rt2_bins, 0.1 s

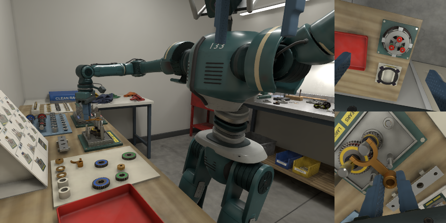R 420 -449 134, 0 0 -100, 51 86 0, 19. L 289 300 433, 0 0 -100, 0 100 0, 110. Base. Camera 564 515 379, -50 -83 -23, -86 51 3

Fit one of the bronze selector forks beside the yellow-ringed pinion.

0 128 128 120 128 128 128 255 128 128 128 128 128 128 0 128 128 128
